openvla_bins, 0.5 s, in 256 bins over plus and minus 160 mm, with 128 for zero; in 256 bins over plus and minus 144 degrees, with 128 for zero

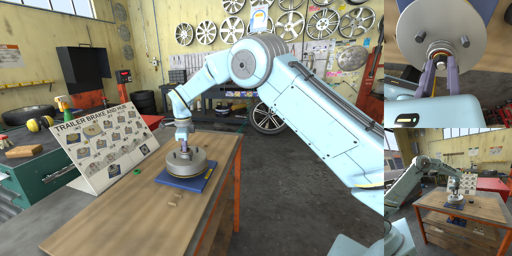R -27 71 708, 7 93 35, 9 -36 93, 22. Base. Camera 451, -8 -93 -36

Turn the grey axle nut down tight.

131 128 128 130 147 136 132 128 128 128
